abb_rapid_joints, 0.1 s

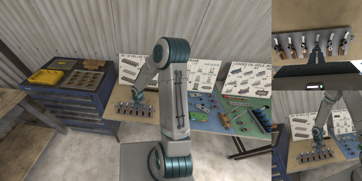R joints 1 36 18 126 -28 22 52, 445 100 50, -1 0 -100, -21 -98 0, 7. Torso joints 550. Base. Head -4 48. Camera 2 145 756, 67 -5 -74, -7 -100 0
MoveAbsJ [1.0,35.5,18.1,126.1,-27.8,22.4,51.8], vmax, fine, tool0;
g_MoveTo 7.3;
Set_torso [549.5];
Set_base [0.0,0.0,0.0];
Set_head [-4.1,48.0];

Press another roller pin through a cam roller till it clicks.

MoveAbsJ [1.1,35.5,18.0,126.1,-27.9,22.4,51.8], vmax, fine, tool0;
g_MoveTo 6.7;
